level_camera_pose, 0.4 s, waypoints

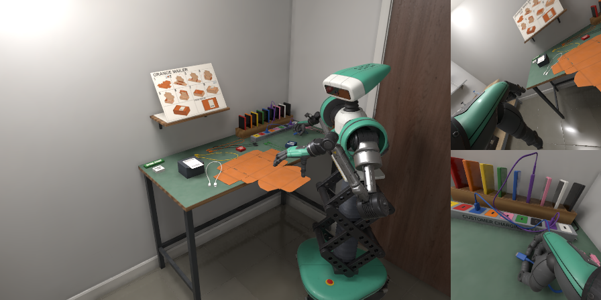R 487 911 2204, -44 89 -13, -44 -9 89, 3, tips 17 33 104, 18 60 106, 7 43 72, -10 40 64, -21 39 58. L 245 639 1183, -23 96 14, 82 27 -51, 96, tips 15 12 123, 21 -106 124, 4 -106 125, -13 -107 122, -28 -104 102. Base. Camera 1763, -2 42 91, 100 4 0
R622728801456589487456491589003t500500500i500500500m500500500r500500500l500500500 L561660546477596514582527449096t500500500i500500500m500500500r500500500l500500500 B500500500

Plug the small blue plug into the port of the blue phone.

R622727801454588491460488591010t500496501i499504501m500500502r500500503l500500502
